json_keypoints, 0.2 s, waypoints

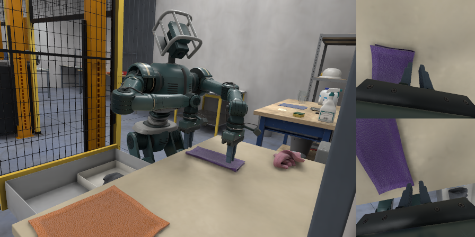R 347 -130 212, 1 1 -100, 21 -98 -1, 18. L 548 -85 213, 0 0 -100, 21 -98 0, 18. Base. Camera 1024 -820 568, -72 65 -24, 66 75 8
{"right": {"points": [346.0, -131.2, 332.4, 343.0, -111.8, 212.5, 350.8, -148.9, 212.3]}, "left": {"points": [548.1, -84.8, 333.0, 551.9, -103.4, 213.0, 544.0, -66.2, 213.0]}, "base": [0.0, 0.0, 0.000]}

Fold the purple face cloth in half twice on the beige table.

{"right": {"points": [346.4, -131.0, 334.5, 343.1, -111.9, 214.6, 350.9, -149.0, 214.5]}, "left": {"points": [548.8, -84.7, 335.3, 552.5, -103.3, 215.3, 544.6, -66.1, 215.3]}, "base": [0.2, -0.1, 0.000]}
